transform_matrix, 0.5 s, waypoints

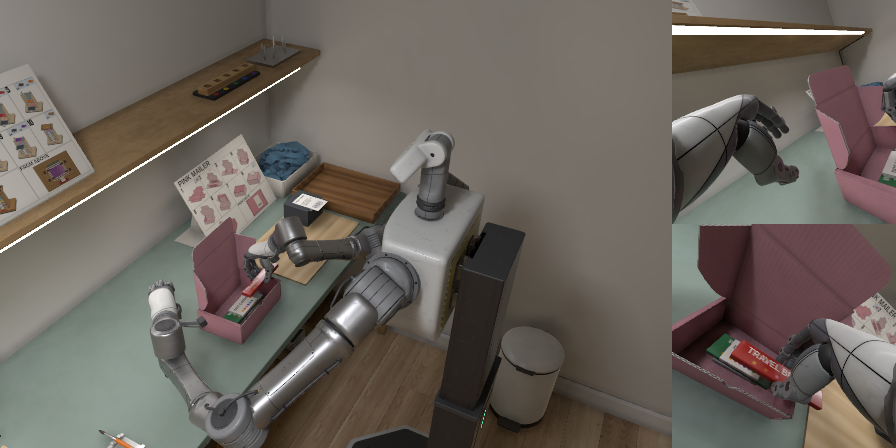R 586 -48 940, 1 0 -100, 100 3 1, 27, tips 15 26 134, 25 70 136, 7 70 135, -11 70 132. L 684 227 1013, 34 -58 -74, -69 38 -61, 56, tips 13 -15 134, 24 -87 136, 7 -87 135, -12 -88 131. Base. Camera -267 1144 2171, 36 -73 -58, -89 -46 2
right matrix: -0.026 1.000 0.006 0.586 1.000 0.026 -0.002 -0.048 -0.002 0.006 -1.000 0.940; gripper: 0.027; thumb: 0.015 0.026 0.134; index: 0.025 0.070 0.136; middle: 0.007 0.070 0.135; ring: -0.011 0.070 0.132
left matrix: -0.634 -0.693 0.344 0.684 -0.725 0.378 -0.575 0.227 0.269 -0.614 -0.742 1.013; gripper: 0.056; thumb: 0.013 -0.015 0.134; index: 0.024 -0.087 0.136; middle: 0.007 -0.087 0.135; ring: -0.012 -0.088 0.131
base: 0.000 0.000 0.000

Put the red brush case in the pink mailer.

right matrix: -0.038 0.999 0.012 0.612 0.999 0.038 0.003 0.015 0.002 0.012 -1.000 0.896; gripper: 0.013; thumb: 0.015 0.042 0.131; index: 0.023 0.061 0.133; middle: 0.006 0.066 0.134; ring: -0.011 0.067 0.131
left matrix: -0.634 -0.693 0.343 0.684 -0.725 0.379 -0.575 0.227 0.268 -0.614 -0.743 1.013; thumb: 0.013 -0.014 0.134; index: 0.025 -0.087 0.136
